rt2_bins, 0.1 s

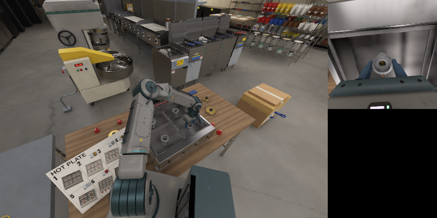R -124 -535 124, 1 -2 -100, 71 70 0, 56. Base. Head -78 44. Camera -59 70 858, 15 -70 -70, -98 -22 0

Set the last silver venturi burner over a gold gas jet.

0 128 128 128 129 128 128 149 128 128 128 128 128
